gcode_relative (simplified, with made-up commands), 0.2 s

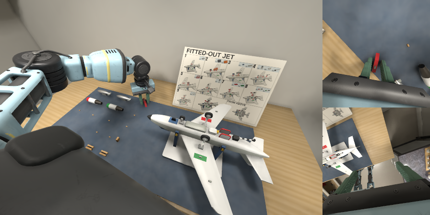R 421 -304 363, 0 0 -100, 0 -100 0, 110. L 577 352 29, 0 0 -100, -74 67 0, 24. Base. Head 29 46. Camera 191 38 493, 61 33 -72, 48 -88 0

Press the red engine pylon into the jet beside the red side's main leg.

T2 G91 G1 X0.1 Y-0.1 Z-3.4
